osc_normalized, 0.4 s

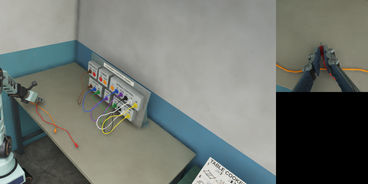R 406 311 37, 64 29 -71, 42 -91 1, 10. Base. Camera -176 -845 1072, 68 47 -57, 66 -72 20

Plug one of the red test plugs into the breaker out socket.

[0.101, -0.066, 0.299, -0.054, 0.110, -0.080, 0.99, 0.000, 0.000, 0.000]
